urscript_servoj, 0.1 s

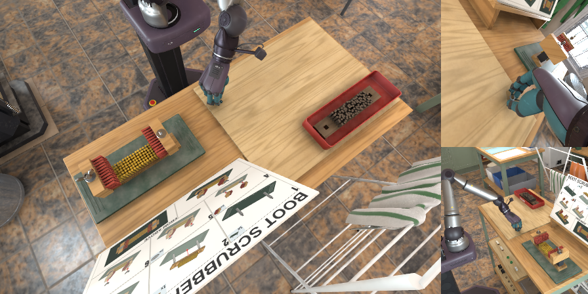R joints -66 35 -67 119 -5 31 74, 467 -25 32, 0 0 -100, 46 -89 0, 8, tips 15 34 124, 23 58 126, 6 58 126, -10 40 59, -21 41 53. Torso joints 607. Base. Camera 783 -242 660, -26 19 -95, 57 82 1
servoj([-1.1440, 0.6123, -1.1634, 2.0785, -0.0898, 0.5427, 1.2887])
rq_move(233)
set_thumb([0.015, 0.034, 0.124])
set_index([0.023, 0.058, 0.126])
set_middle([0.006, 0.058, 0.126])
set_ring([-0.010, 0.040, 0.059])
set_little([-0.021, 0.041, 0.053])
set_torso([0.607])
set_base([0.000, 0.000, 0.0000])

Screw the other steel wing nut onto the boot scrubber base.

servoj([-1.1637, 0.5224, -1.2227, 2.0770, -0.1527, 0.5527, 1.2128])
rq_move(255)
set_thumb([0.015, 0.046, 0.121])
set_index([0.022, 0.052, 0.124])
set_middle([0.006, 0.052, 0.123])
set_ring([-0.010, 0.041, 0.058])
set_little([-0.021, 0.041, 0.052])
set_base([0.000, 0.000, -0.0001])
